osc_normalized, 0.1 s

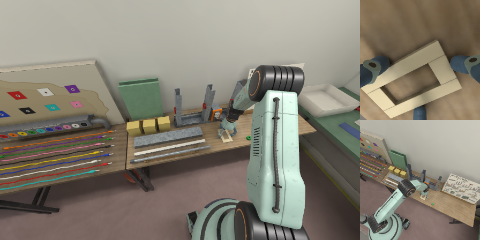R 474 -215 15, 0 0 -100, 49 -87 0, 80, tips 0 -48 147, 42 24 147, -42 24 147. Base. Head -12 50. Camera 44 194 759, 63 -13 -77, -21 -98 0

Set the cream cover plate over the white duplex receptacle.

[0.000, 0.000, 0.000, 0.000, 0.000, 0.000, 0.13, 0.000, 0.021, -0.006, -0.024, -0.014, -0.008, 0.019, -0.012, -0.003, 0.000, 0.000, 0.000, 0.000, 0.000]
